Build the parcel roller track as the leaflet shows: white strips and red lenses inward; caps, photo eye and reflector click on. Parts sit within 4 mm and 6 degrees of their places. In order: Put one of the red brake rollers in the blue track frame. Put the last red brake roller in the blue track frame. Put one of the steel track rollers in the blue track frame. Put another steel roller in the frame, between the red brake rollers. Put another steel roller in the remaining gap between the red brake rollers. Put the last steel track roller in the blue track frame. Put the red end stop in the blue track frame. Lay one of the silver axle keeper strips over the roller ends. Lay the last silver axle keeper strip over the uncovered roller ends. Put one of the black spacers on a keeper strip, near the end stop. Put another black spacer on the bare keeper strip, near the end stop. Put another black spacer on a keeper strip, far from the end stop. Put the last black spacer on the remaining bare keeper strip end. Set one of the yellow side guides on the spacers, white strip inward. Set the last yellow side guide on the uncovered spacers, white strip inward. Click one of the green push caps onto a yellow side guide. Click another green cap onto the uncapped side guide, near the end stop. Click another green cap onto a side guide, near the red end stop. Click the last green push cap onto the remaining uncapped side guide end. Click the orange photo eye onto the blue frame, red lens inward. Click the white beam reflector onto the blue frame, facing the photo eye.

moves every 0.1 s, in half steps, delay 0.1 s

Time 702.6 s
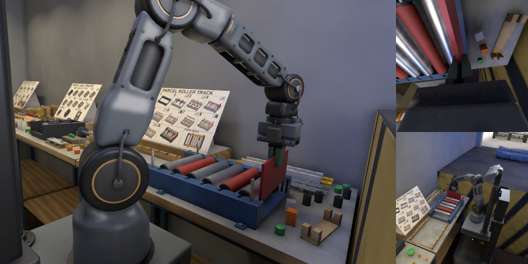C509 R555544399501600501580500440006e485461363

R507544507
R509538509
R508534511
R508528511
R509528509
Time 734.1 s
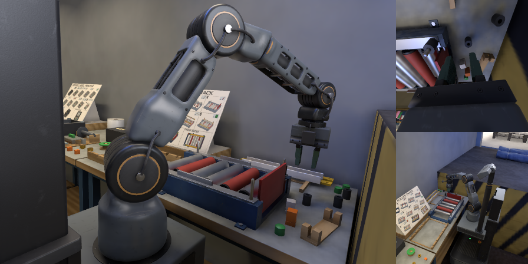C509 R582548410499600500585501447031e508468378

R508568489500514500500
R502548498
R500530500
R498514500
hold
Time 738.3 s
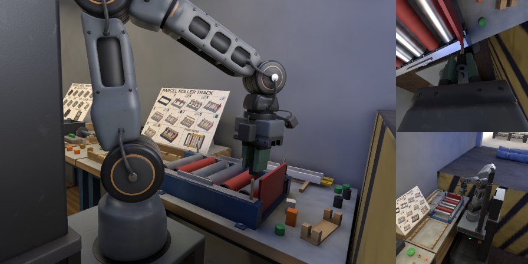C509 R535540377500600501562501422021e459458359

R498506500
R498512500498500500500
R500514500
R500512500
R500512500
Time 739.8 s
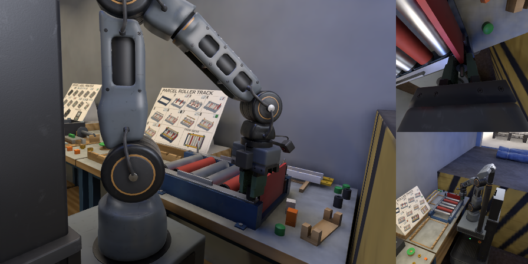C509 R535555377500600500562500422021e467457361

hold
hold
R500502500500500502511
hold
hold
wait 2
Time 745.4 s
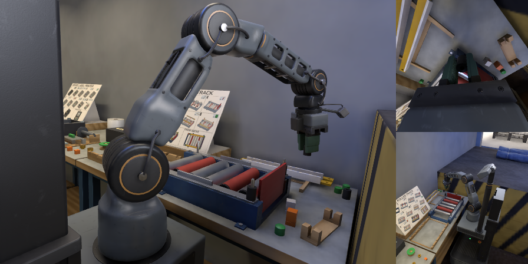C509 R583536422514599504525500403021e506467380

R388496577502456502500
R386500577502454502500
R386500577500454502500
R386498577500456502500
R386500577500456502500
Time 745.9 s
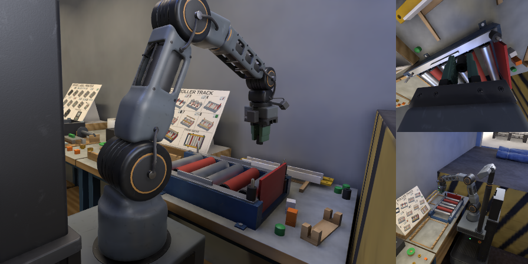C509 R552535442511599509562500422021e491462380

R386500577500458500500
R386500577500460500500
R386500577502464502500
R392504575502468502500
R399508568500472502500
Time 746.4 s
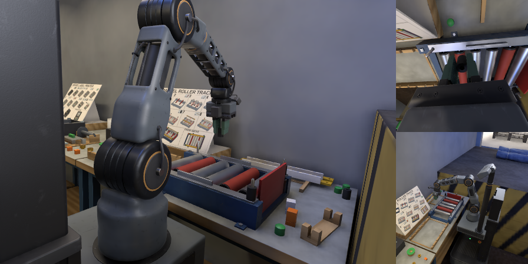C509 R521534463507599512587500450021e483461383

R415512557500480502500
R435516543502486500500
R464522527502492500500
R486522510
R498514502
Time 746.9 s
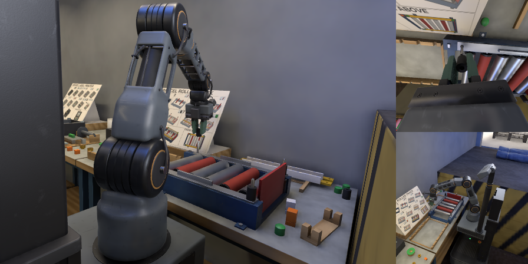C509 R504538474505599513593500463021e480463390

hold
hold
R500500500
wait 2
R500506502
R500512502
R500514502
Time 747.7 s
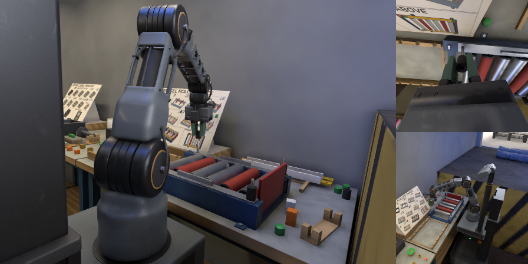C509 R504541475505599513593500463021e480463391

R500512502
R500512500
R500514500
R500520500
R500528500
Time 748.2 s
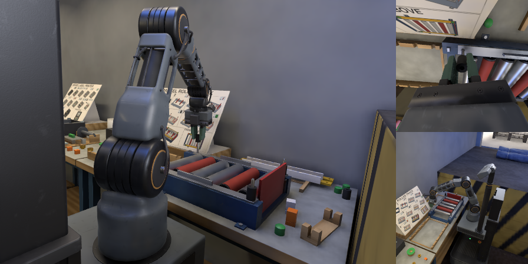C509 R504544475505599513593500463021e480464392

R500532500
R500532500
R500530500
R500526500
R500520498
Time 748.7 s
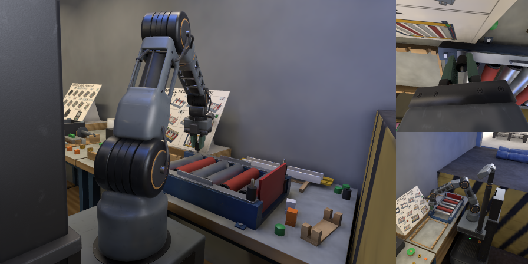C509 R504552475505599513593500463021e481465395

R500512500
hold
R500502500
hold
hold
R500502500500500500510
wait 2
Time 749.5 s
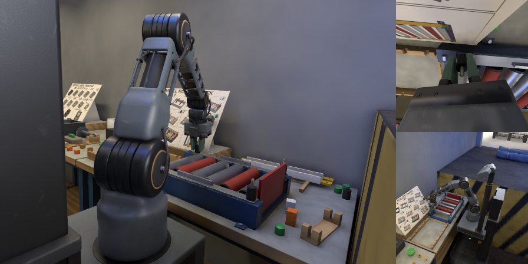C509 R504555475505599513593500463021e482466396

hold
hold
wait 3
R500476500
R502452498
R513438494502504500500
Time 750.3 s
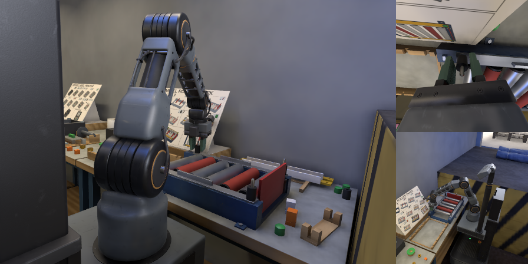C509 R504553475505599513593500463031e481465395

R534440487502512500500
R571464472502526498500
R605490458504540499500
R622506453505550497500
R624512449505558497500
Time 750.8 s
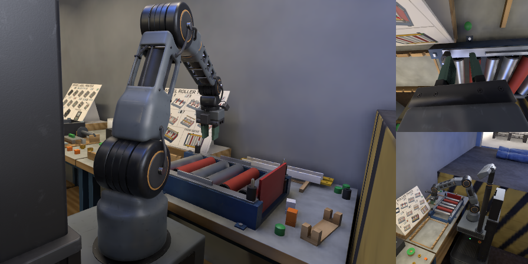C509 R518542469508599515584501446031e483463389

R622518449503566494500
R624518449503572492500
R624518449503574492500
R625518447503576492500
R625518447501578490500
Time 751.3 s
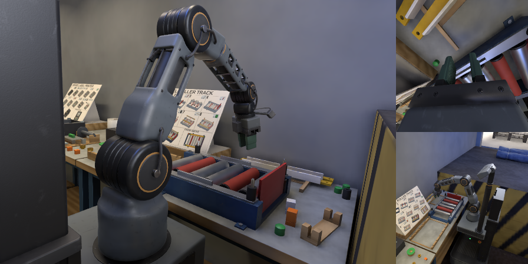C509 R552546455521597509536501407031e493465389

R623518447499578490500
R623518447497576492500
R623520447497574492500
R621520447497570492500
R619520446495564491500
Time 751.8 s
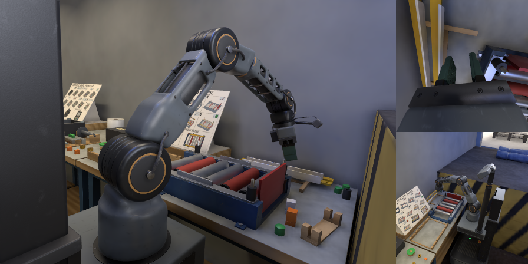C509 R586551440528596490465500406031e511475394

R614522450495554493500
R604524454497546495500
R585526460497536495500
R565528469499524496500
R537526481498512498500
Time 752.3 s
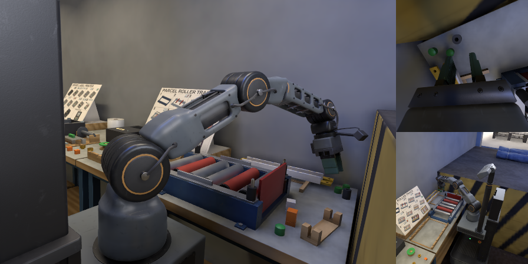C509 R613555428523594474427499432031e531498397

R516522490
R504512499
R502504500
hold
hold
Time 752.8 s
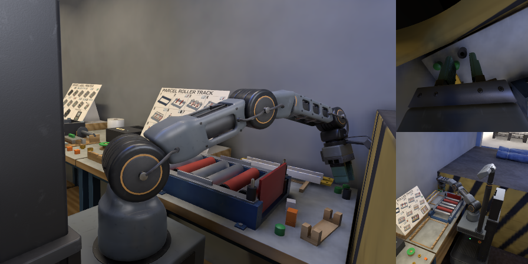C509 R620561424522593472422500438031e536506397

R501512496
R503522492502500500500
R505528491
R507530491
R507526493
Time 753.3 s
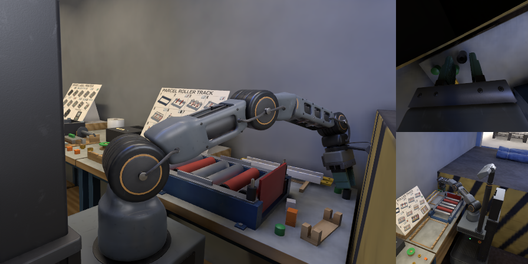C509 R621566422522594472422500438031e536506397

R505518495500500500469
R503510496
R500504498
R500502500
hold
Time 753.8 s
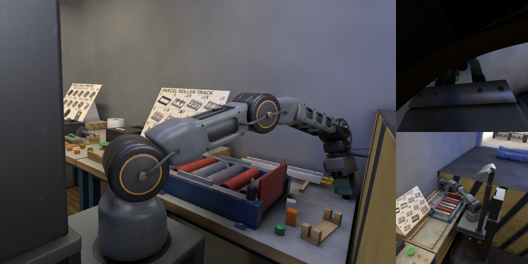C509 R622569421522594472422500438031e537508396

hold
hold
hold
hold
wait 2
R498476502
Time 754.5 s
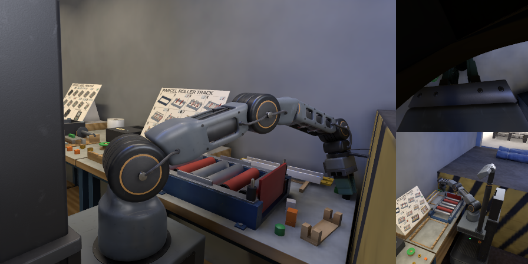C509 R622569421522594472422500438020e537508396

R495450505500498500500
R484422510500494498500
R472402512500490500500
R446394510500484500500
R422402511500480500500
